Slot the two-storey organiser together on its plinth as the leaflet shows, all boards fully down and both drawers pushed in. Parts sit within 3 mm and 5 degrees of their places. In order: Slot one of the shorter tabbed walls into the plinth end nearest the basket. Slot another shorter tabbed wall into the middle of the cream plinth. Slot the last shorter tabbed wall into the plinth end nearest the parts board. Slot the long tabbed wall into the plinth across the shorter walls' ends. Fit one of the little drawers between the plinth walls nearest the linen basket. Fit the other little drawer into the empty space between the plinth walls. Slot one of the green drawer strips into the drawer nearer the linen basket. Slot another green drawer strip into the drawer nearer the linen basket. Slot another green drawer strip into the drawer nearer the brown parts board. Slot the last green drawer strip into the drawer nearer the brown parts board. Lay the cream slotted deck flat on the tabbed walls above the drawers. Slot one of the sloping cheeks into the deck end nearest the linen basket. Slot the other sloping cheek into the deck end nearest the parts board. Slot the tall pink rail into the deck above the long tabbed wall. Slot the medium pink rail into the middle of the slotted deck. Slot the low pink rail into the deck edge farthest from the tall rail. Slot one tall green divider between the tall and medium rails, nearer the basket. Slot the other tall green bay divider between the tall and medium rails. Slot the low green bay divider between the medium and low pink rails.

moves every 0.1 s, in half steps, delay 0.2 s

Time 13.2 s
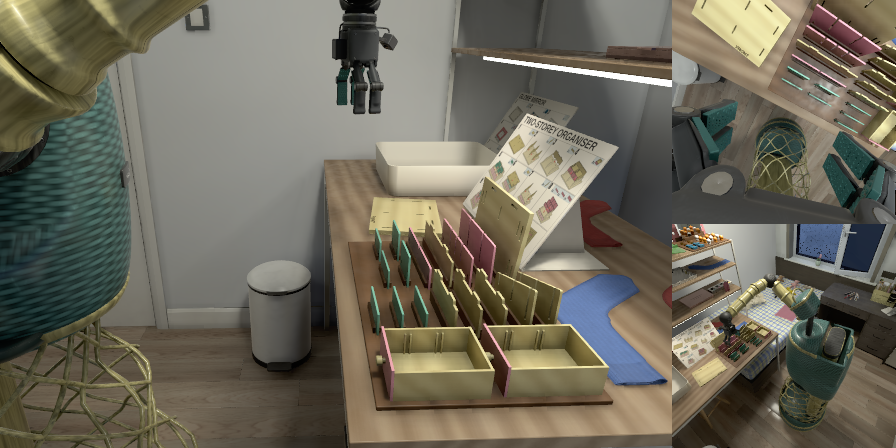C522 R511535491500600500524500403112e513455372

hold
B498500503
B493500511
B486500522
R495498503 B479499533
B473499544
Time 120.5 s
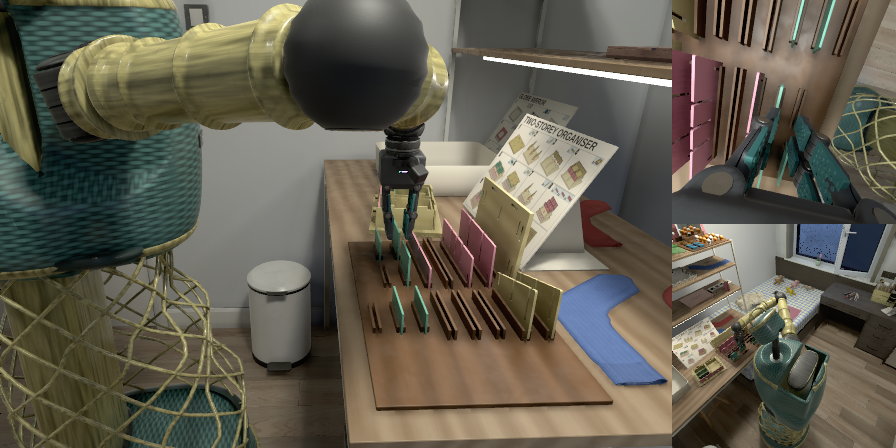C522 R531588462500600500400500501022e504505350

R490502389497496500500e403528419
R489506390499496502500
R492516406
R494528431498498499500
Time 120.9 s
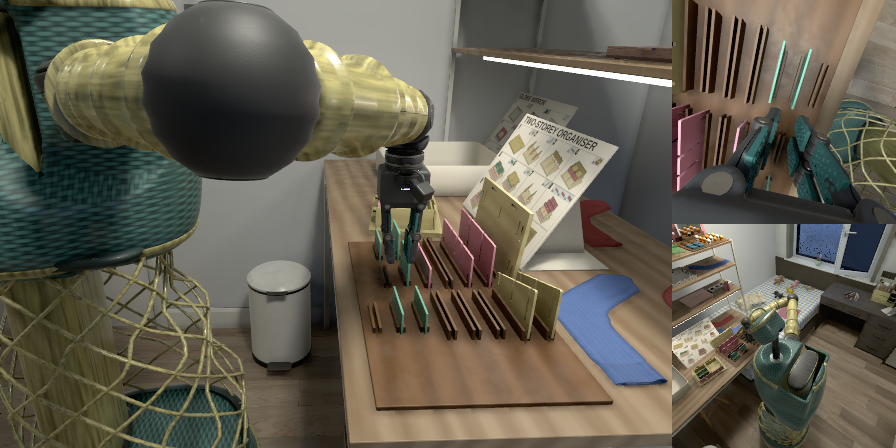C522 R528589435500600500400500497022e477512327

R497536459498498499500
R498536483
R500526497
R500512503
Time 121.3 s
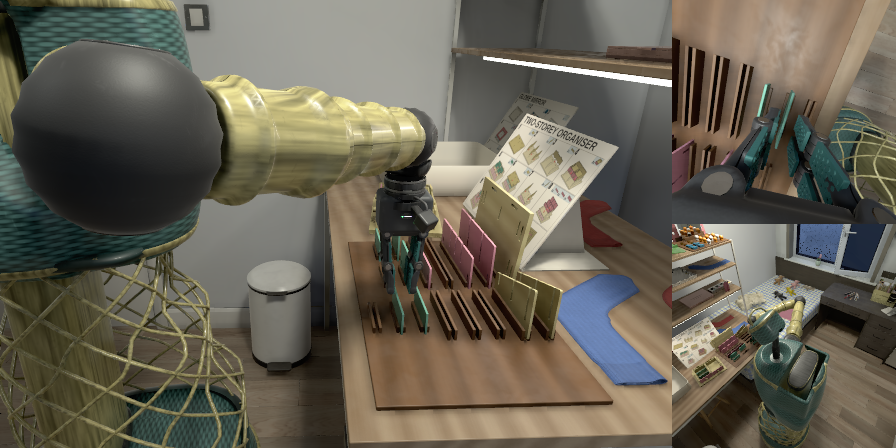C522 R527595424500600500400500496022e468515322

hold
hold
hold
hold
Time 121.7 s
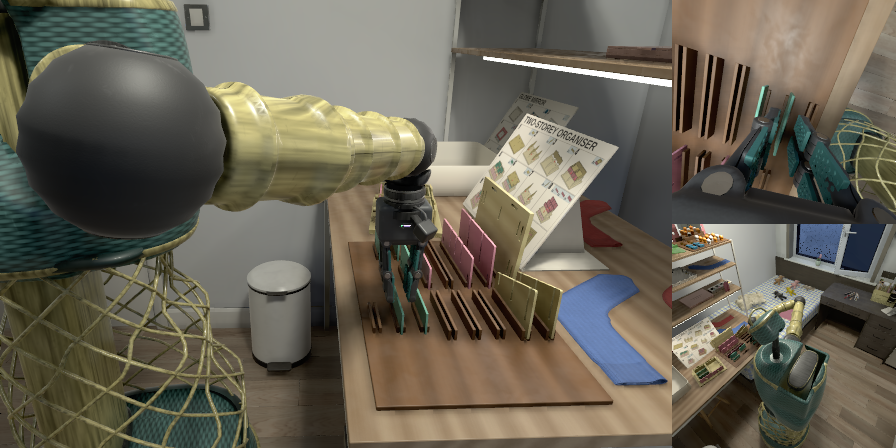C522 R527597424500600499400500496022e468516322

hold
R500498503
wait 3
R500514500
R502528501
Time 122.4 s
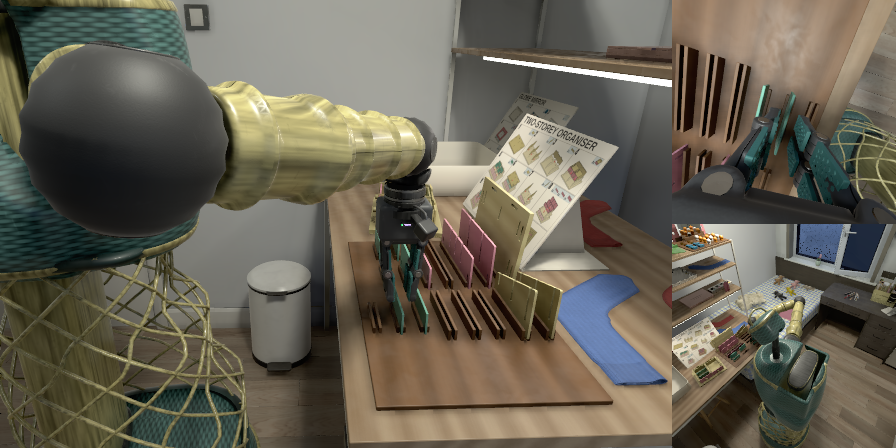C522 R527597424500600499400500496022e469516322

R500534503
R499530502
R500516500
R500504500
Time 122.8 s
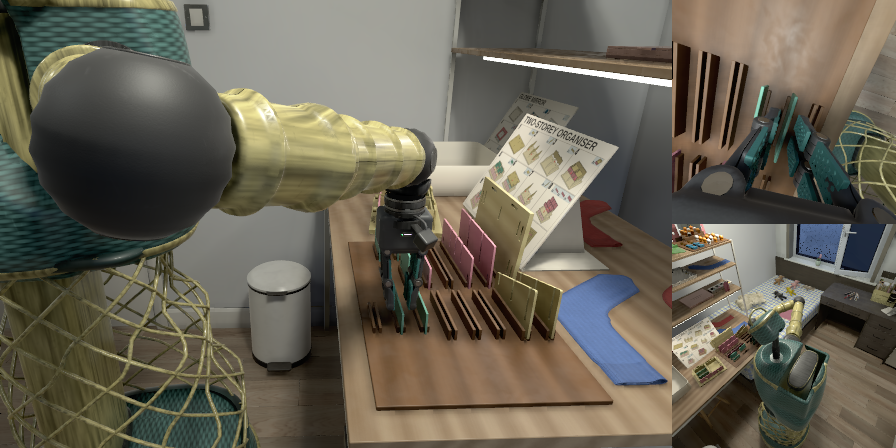C522 R527602425500600499400500496022e470517323

hold
R499498502500500500478
R499498502
hold
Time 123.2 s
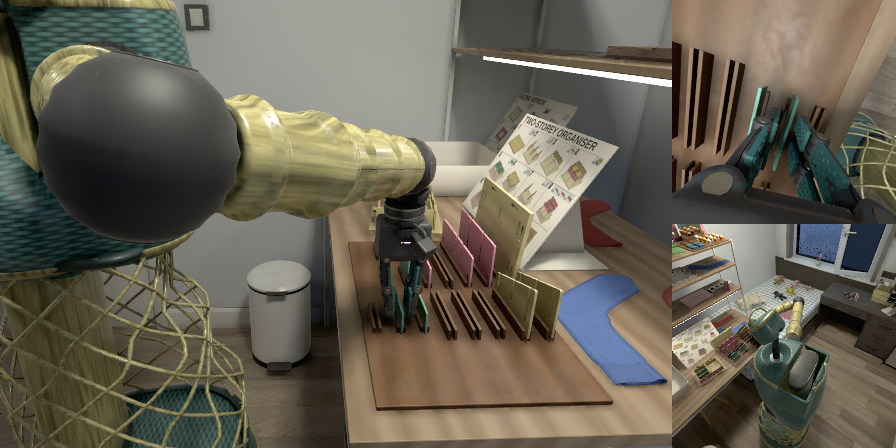C522 R527605424500600499400500496022e470517323

hold
hold
hold
R500482500
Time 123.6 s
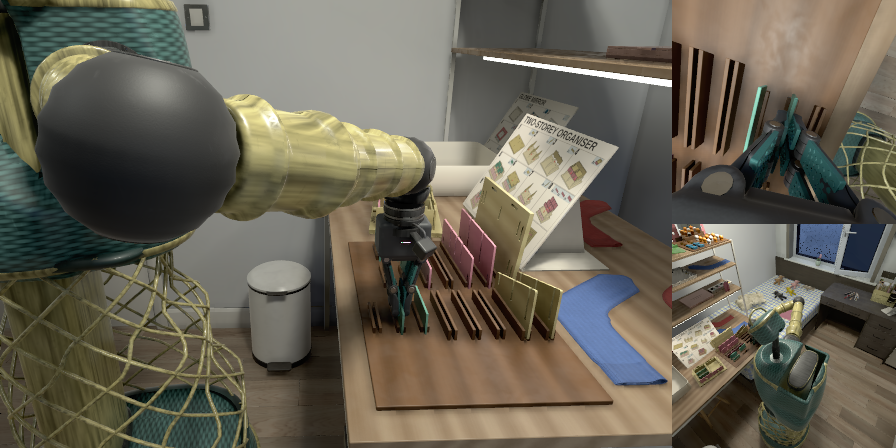C522 R527604425500600499400500496003e470517323

R499464502
R501444506500502500500
R503432513
R506424533499502502500e524478515
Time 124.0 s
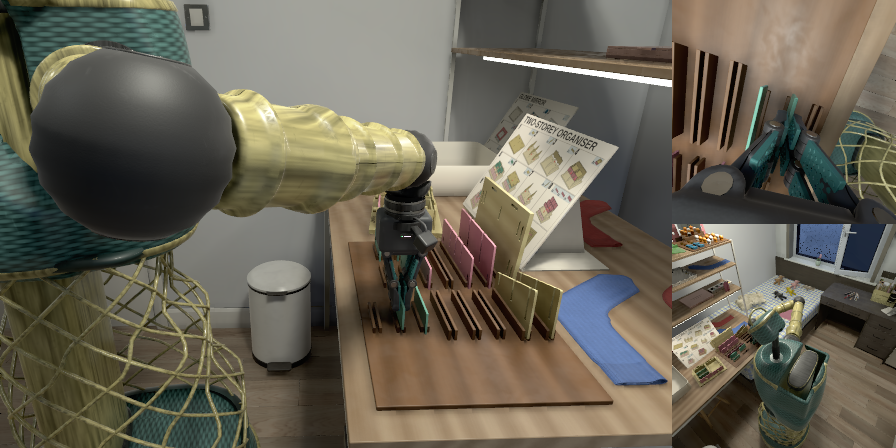C522 R527599425500600500400500497003e469515322

R509424559499504502500e549470529
R514442581499506502500e573464549
R517462594e585466561
R519478600500504500500
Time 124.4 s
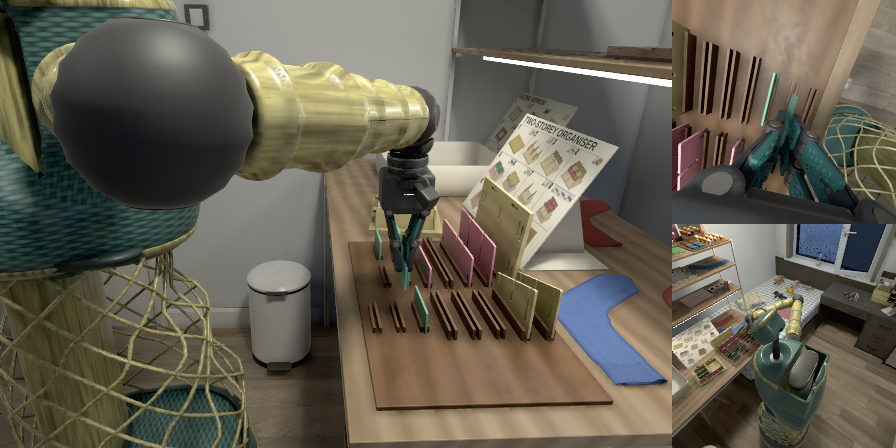C522 R529585432500600499400500499003e475511326

R519488600501504498500
R518496602501504498500
R519500603e578484581
R519500603503504500500
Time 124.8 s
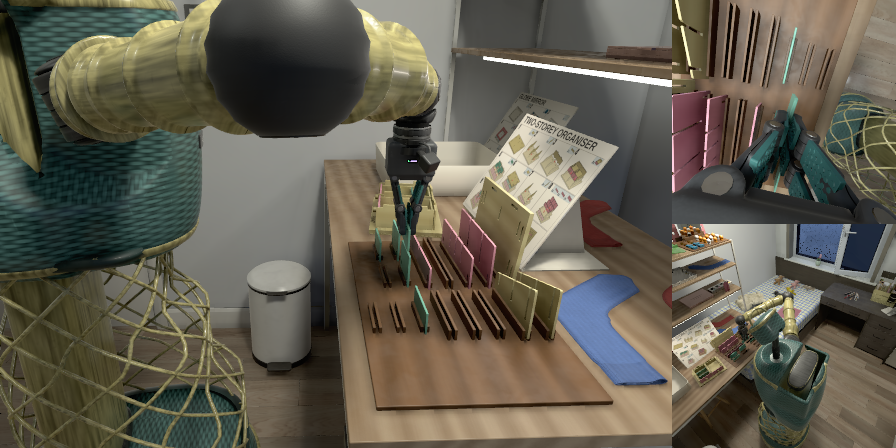C522 R533579453500600498400500502003e494503341

R521500602
R519498600500504500500
R519498603e561492596
R519500603501502498500
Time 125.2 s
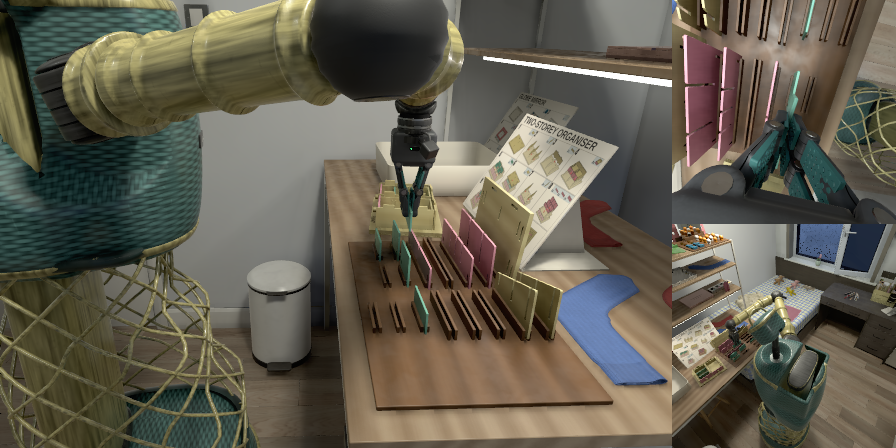C522 R538579475499600499400499505003e511499360

R519500600501504498500
R519498600501504498500
R519500603501504498500e540502594
R521502602
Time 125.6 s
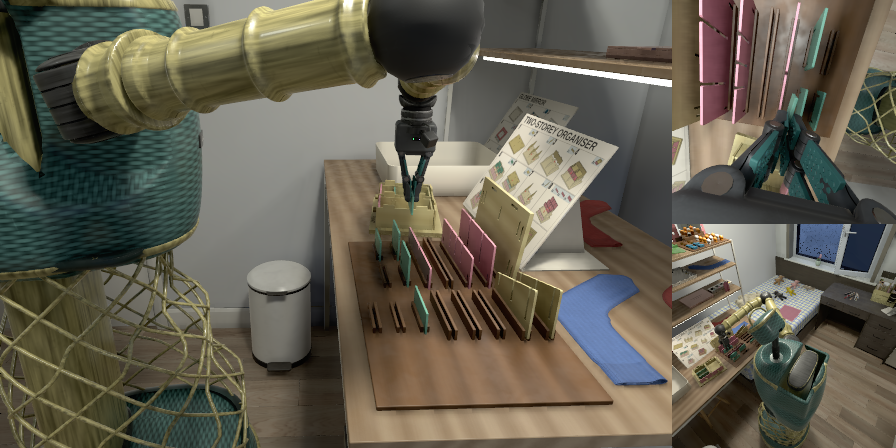C522 R543579500499600498400499508003e526497388

R520502599501504498500
R520502599501504498500
R518508595501504498500
R514516575
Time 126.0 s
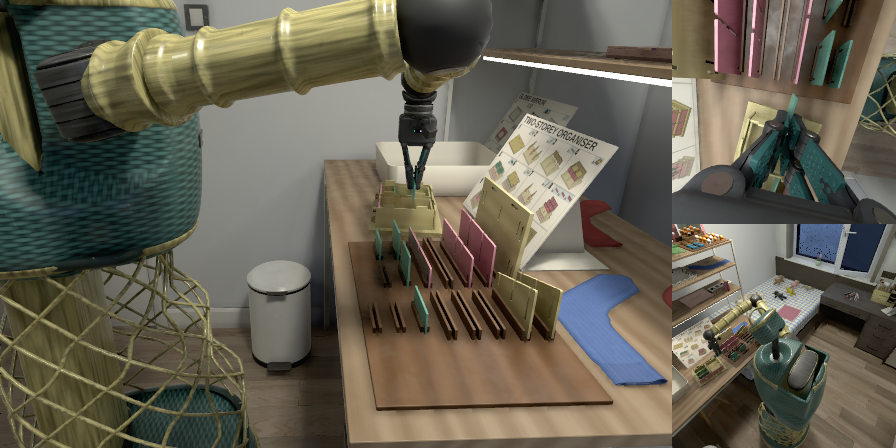C522 R547579520499600498401500510003e532497404

R511522550
R508524522e506524521
R503526505e504526501
R501528498e503516497
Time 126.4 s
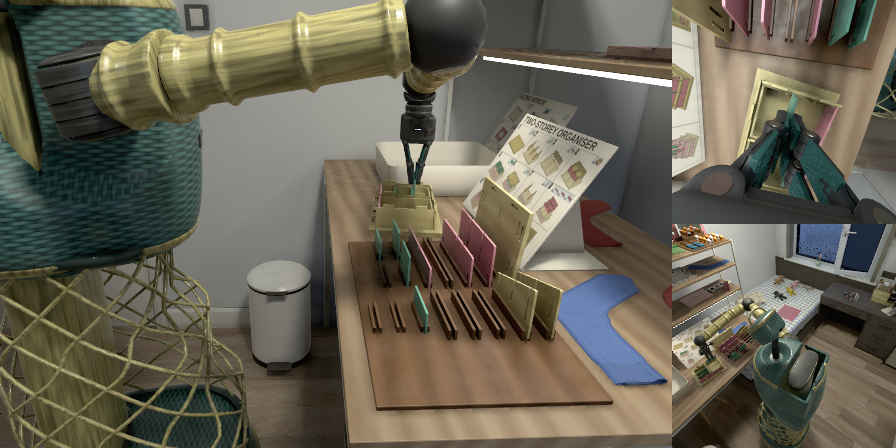C522 R550583537500600498401500512003e536499421

R498524499
R498514499
R500504500
hold
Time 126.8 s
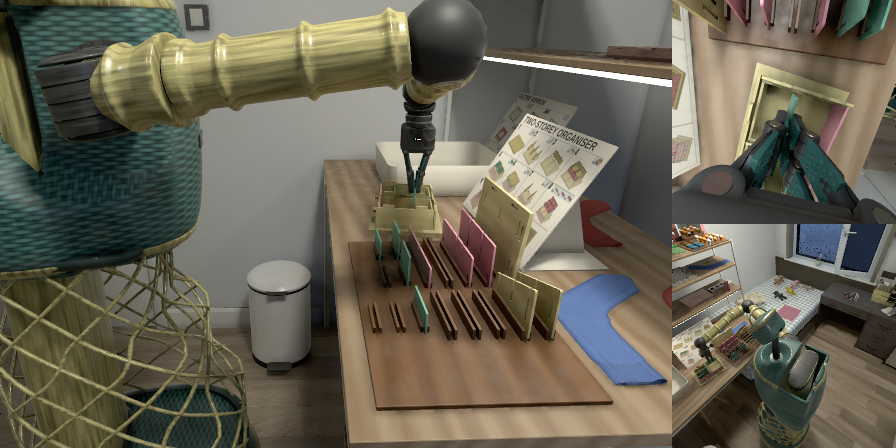C522 R550588538500600499401500512003e536503422

hold
hold
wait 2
R500500497
hold
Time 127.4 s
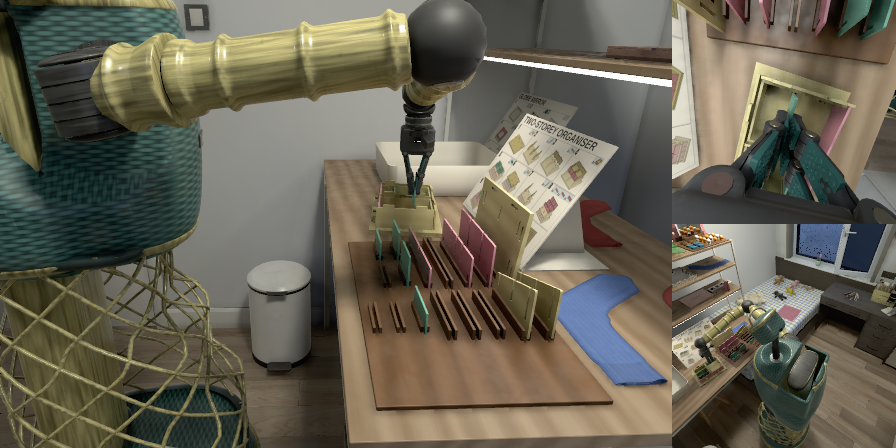C522 R550589538500600499401500512003e536503422

hold
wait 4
R499504502
R499510502500502500500
R500512500
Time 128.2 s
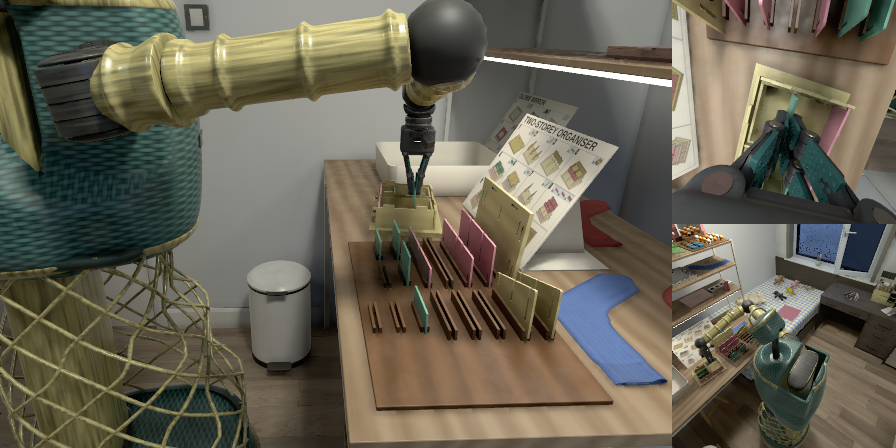C522 R550589537500600499401500512003e536503422

R500514500
R500514500
R500516500
R500524500
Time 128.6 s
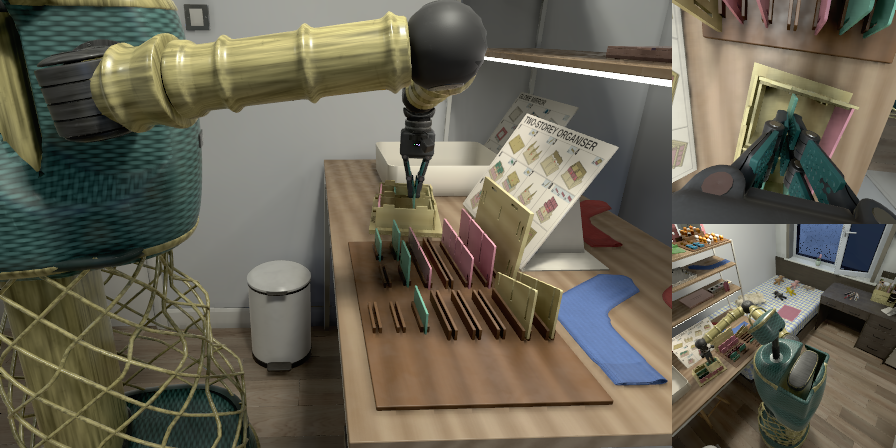C522 R550592537500600499401500513003e537504422

R500532500
R500532500
R499528502
R499522502
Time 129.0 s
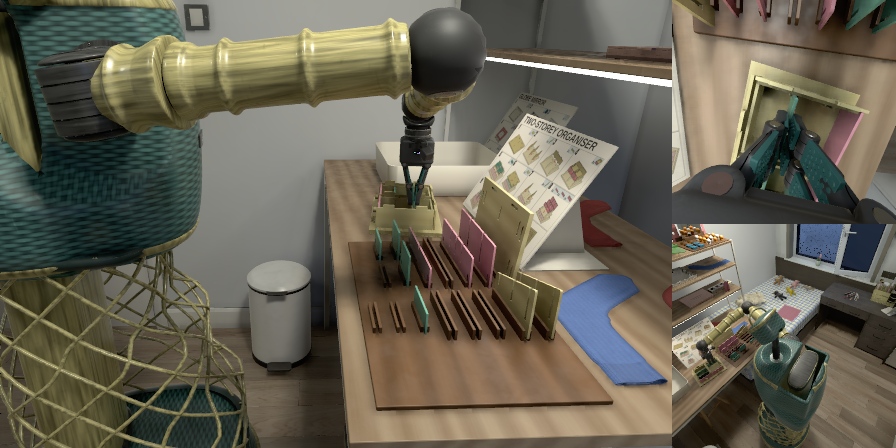C522 R550598537500600499401500513003e537508423

R500516500
hold
hold
hold
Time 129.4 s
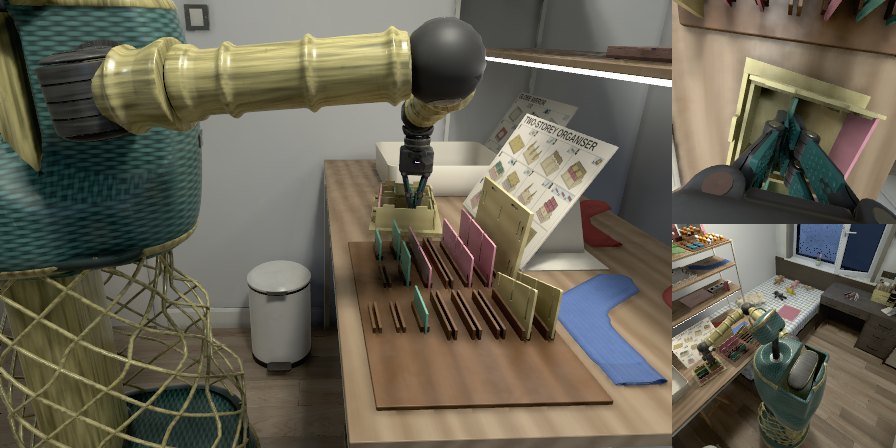C522 R550602537500600499401500513003e537509423

R499500502500500500516
hold
hold
hold
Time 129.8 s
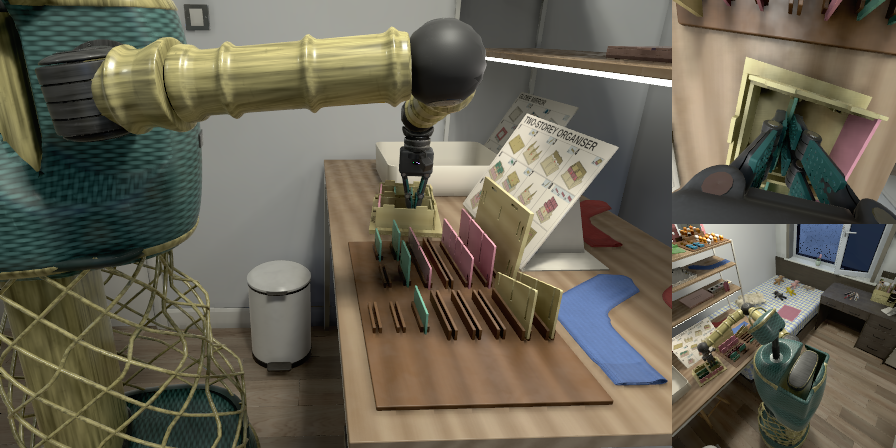C522 R550602537500600499401500513014e537509423

R500496500
R500482500
R498464499
R497448487500498500500
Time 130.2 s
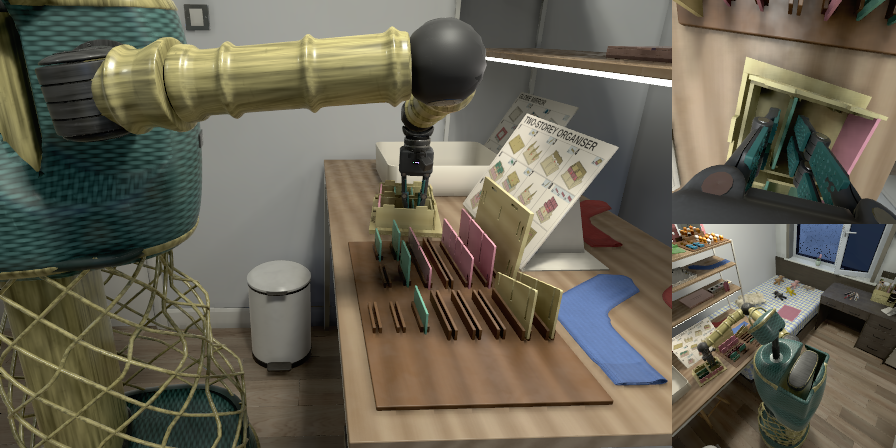C522 R550602537500600499401500513022e537509423

R497442469e492474460
R494450438500498500500
R489466412500496500500
R489482399499494502500
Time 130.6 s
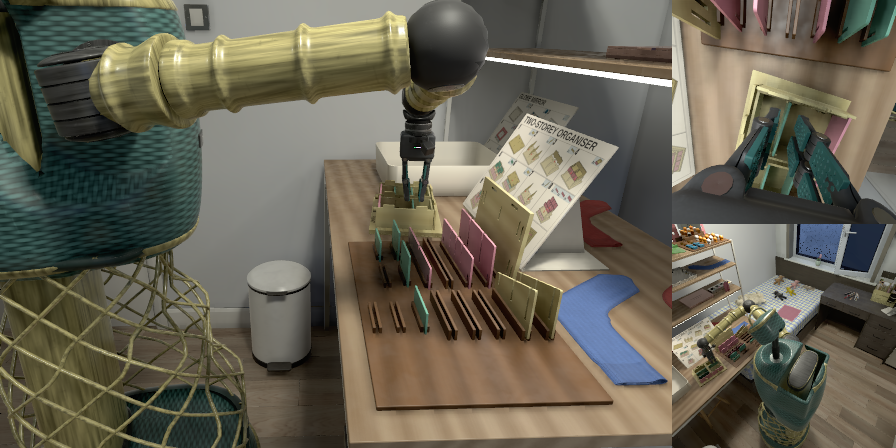C522 R550591532500600499401500512022e536504418

R489492396499494502500
R489498396e468504397
R488502395499496502500
R487504392499496502500
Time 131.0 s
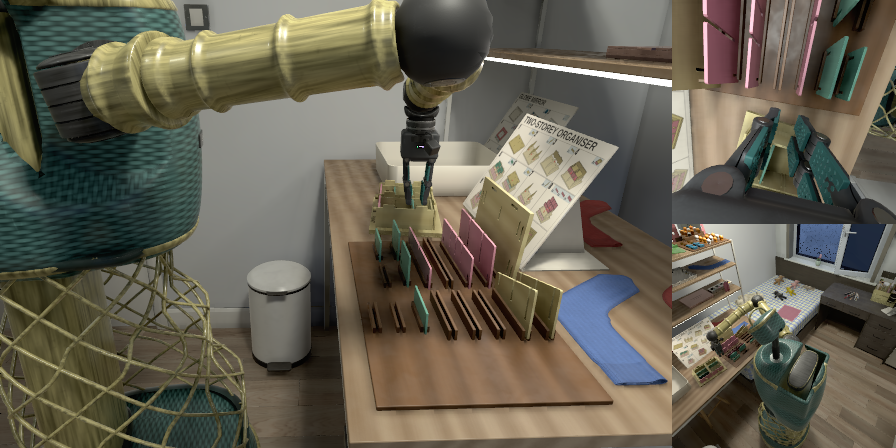C522 R547587510500600499400500508022e531500398

R488502395500496500500
R489502396499496502500e449510402
R489502396499496502500e445512406
R489502396499496502500e439510407
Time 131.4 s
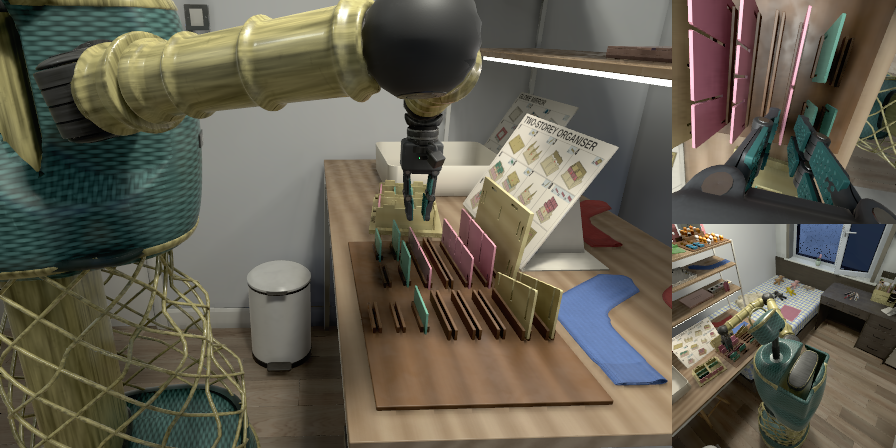C522 R544587484500600500400500505022e518502370

R488502395497496500500e435508411
R488502395497496500500e431516413
R489502396500496500500
R489504396500496500500
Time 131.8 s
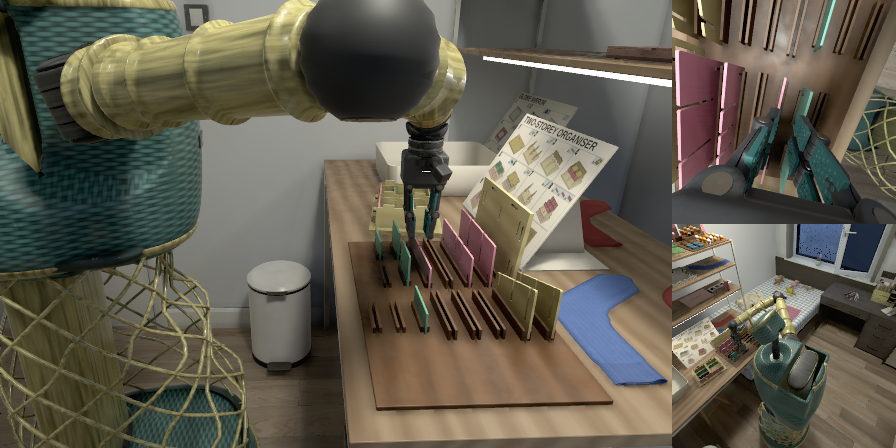C522 R541588463500600499400500502022e507504354

R488506397497496500500
R488508397497496500500
R490512402499494502500
R491522423
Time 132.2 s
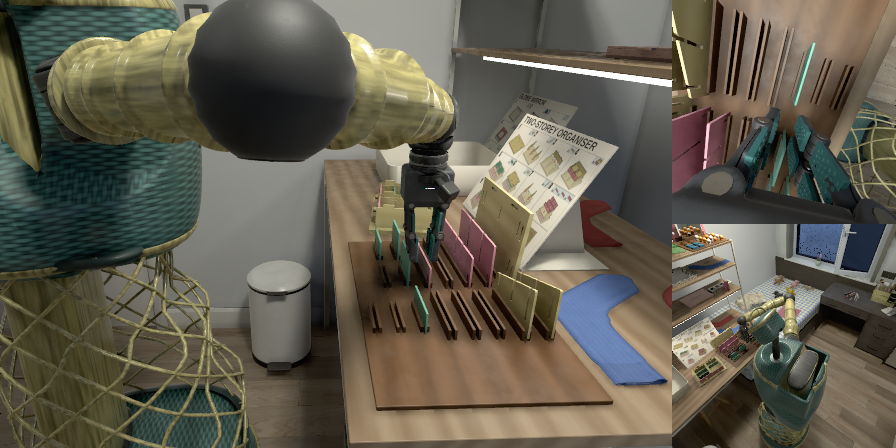C522 R539589440500600499400500499022e489508336

R494530447
R497532475498500499500
R499528494
R499516502
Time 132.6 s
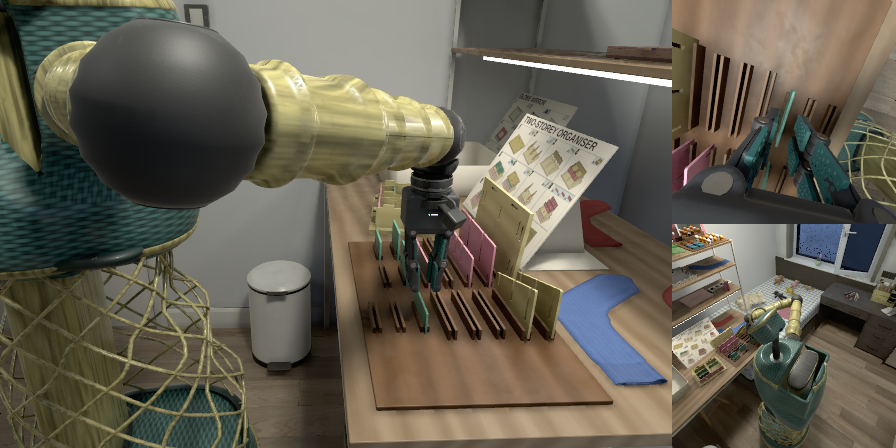C522 R537595425500600500400500496022e474513325

hold
hold
hold
hold
hold
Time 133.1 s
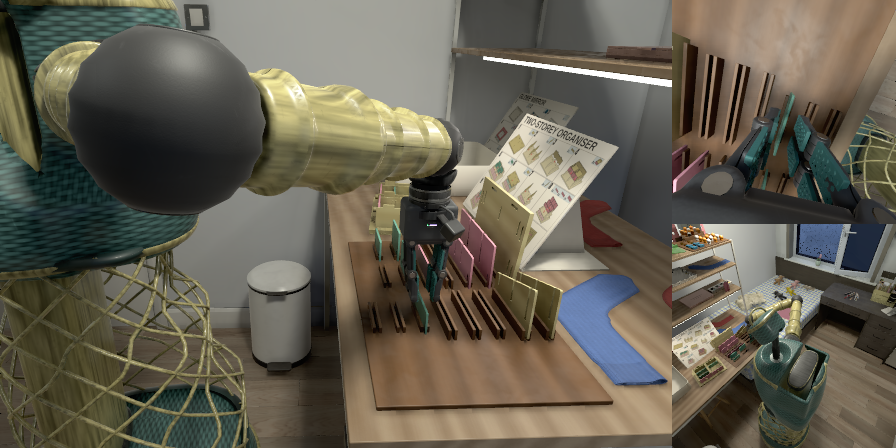C522 R537597425500600499400500496022e474513325

R500500503
Re502508501
hold
hold
hold
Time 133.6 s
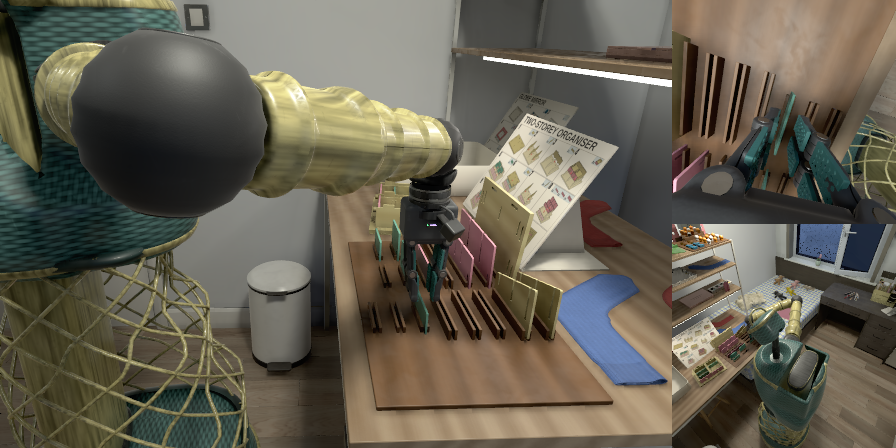C522 R537598425500600499400500496022e475514325

R500514500
R500528500
R500534500
R500530500
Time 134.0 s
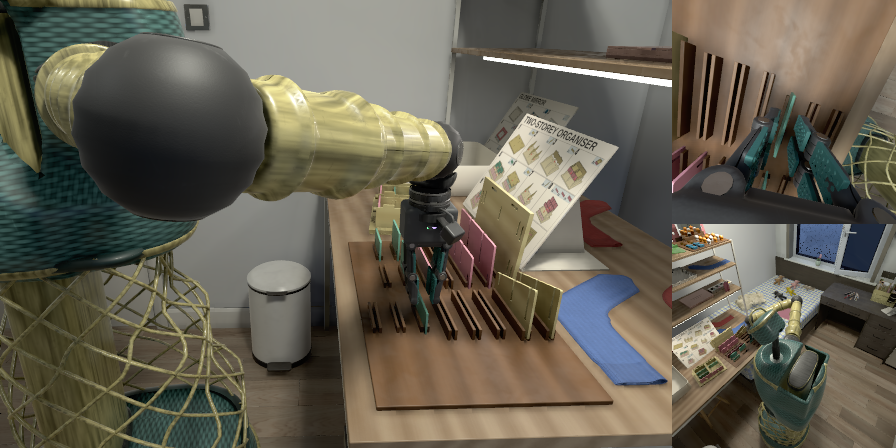C522 R537601425500600499400500496022e475515326

R500516500
R500504503
hold
R499498502500500500478
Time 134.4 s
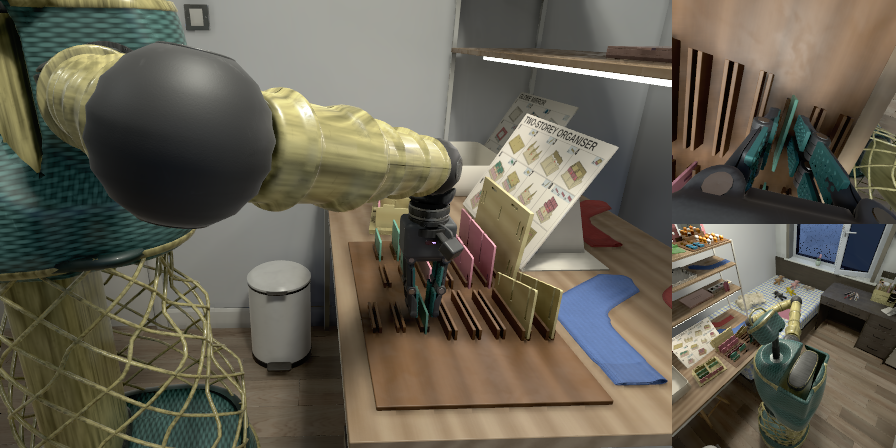C522 R537605425500600499400500496022e476516326

hold
hold
hold
hold
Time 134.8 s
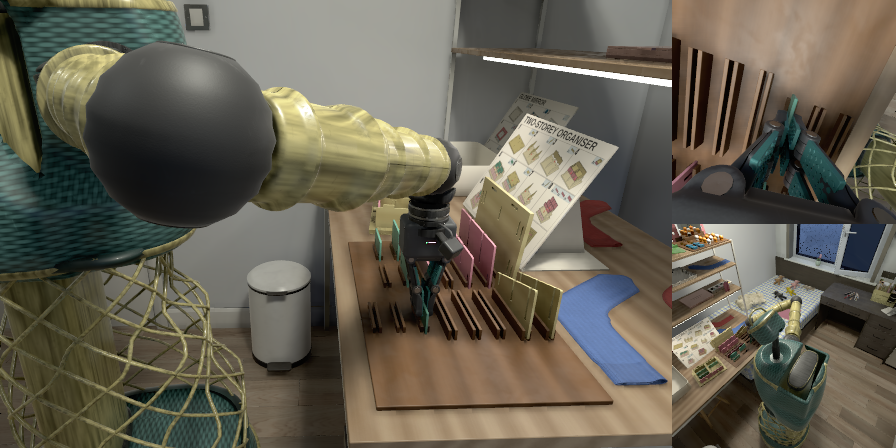C522 R537605425500600499400500496003e476516326

hold
R500482500
R500460503
R499438507500502500500
R499424517
R499420543499504502500
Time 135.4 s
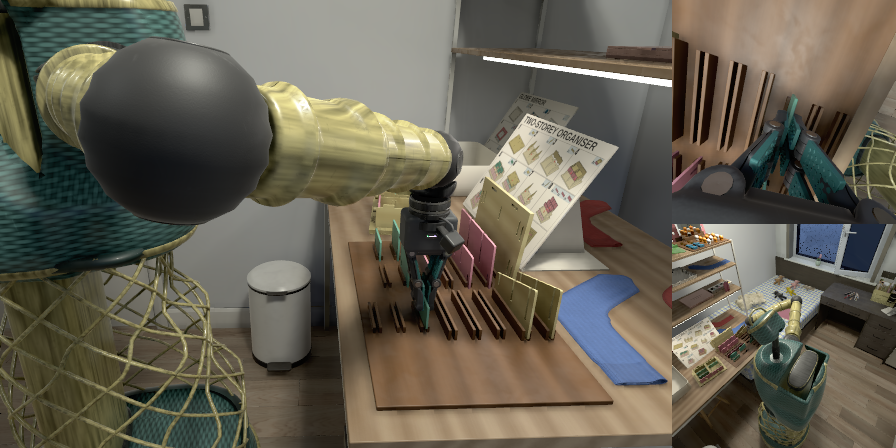C522 R537599425500600500400500497003e475514325

R500426570499504502500e551468536
R500446592499504502500e569470551
R500468605500504500500
R500484608500504500500
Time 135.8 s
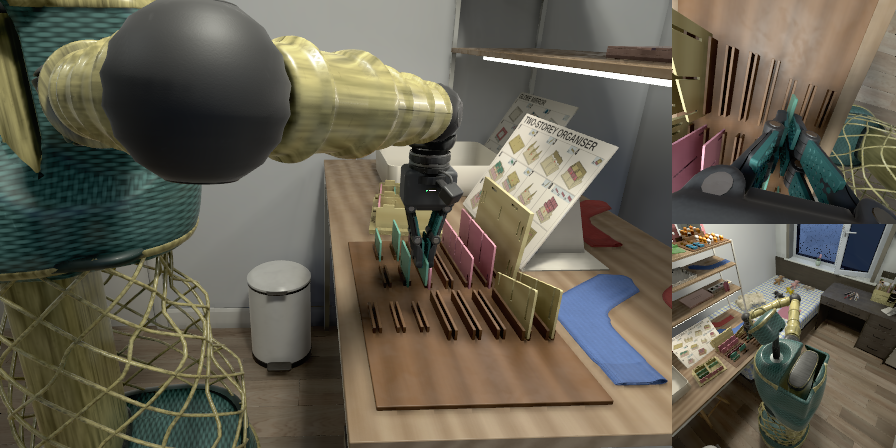C522 R537584434500600499400500499003e480509329

R500492611502504501500
R500496611503504500500e577478586
R500498611501504498500e575486589
R500500611501504498500e571488591
